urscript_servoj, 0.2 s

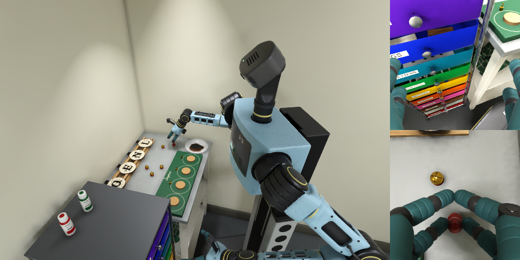R joints -31 33 37 100 43 -61 90, 347 -585 70, 46 -20 -87, -40 -92 1, 0, tips 19 -8 129, 19 7 127, -19 15 130, -19 -15 130. L joints -59 26 8 134 75 -31 24, 295 179 113, 63 -58 -52, -68 -74 -1, 112, tips 19 66 131, 19 -66 131, -19 -66 131, -19 66 131. Torso joints 793. Base. Camera 362 591 939, -12 -81 -57, -99 14 0
servoj([-0.5370, 0.5716, 0.6527, 1.7533, 0.7453, -1.0571, 1.5646]) # right
rq_move(255) # right
set_thumb([0.019, -0.008, 0.129]) # right
set_index([0.019, 0.007, 0.127]) # right
set_middle([-0.019, 0.015, 0.130]) # right
set_ring([-0.019, -0.015, 0.130]) # right
servoj([-1.0351, 0.4607, 0.1447, 2.3474, 1.3089, -0.5429, 0.4138]) # left
rq_move(0) # left
set_thumb([0.019, 0.066, 0.131]) # left
set_index([0.019, -0.066, 0.131]) # left
set_middle([-0.019, -0.066, 0.131]) # left
set_ring([-0.019, 0.066, 0.131]) # left
set_torso([0.793])
set_base([0.000, 0.000, 0.0000])

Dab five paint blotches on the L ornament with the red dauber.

servoj([-0.5496, 0.5822, 0.6841, 1.7976, 0.7576, -1.1031, 1.5797]) # right
rq_move(227) # right
set_thumb([0.019, -0.014, 0.131]) # right
set_index([0.019, 0.015, 0.131]) # right
set_middle([-0.019, 0.015, 0.132]) # right
set_ring([-0.019, -0.015, 0.131]) # right
set_base([0.000, 0.000, 0.0002])
